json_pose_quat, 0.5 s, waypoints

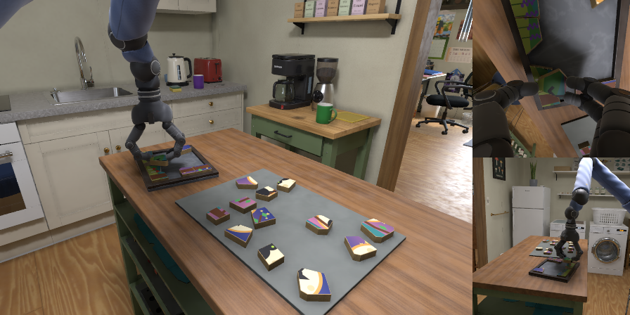R 593 170 61, 2 -1 -100, 88 -48 3, 43, tips 0 -32 159, 15 33 160, -15 33 160. Base. Camera 259 -583 403, 60 70 -39, 76 -65 0
{"arm": {"position": [0.593, 0.170, 0.061], "rotation": [0.011, 0.861, 0.509, 0.007], "gripper": 0.043, "thumb": [0.000, -0.032, 0.159], "index": [0.015, 0.033, 0.160], "middle": [-0.015, 0.033, 0.160]}, "base": [0.000, 0.000, 0.000]}

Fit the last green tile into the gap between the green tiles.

{"arm": {"position": [0.594, 0.218, 0.053], "rotation": [0.008, 0.785, 0.619, 0.011], "gripper": 0.028, "thumb": [0.000, -0.029, 0.157], "index": [0.015, 0.031, 0.160], "middle": [-0.015, 0.031, 0.159]}}
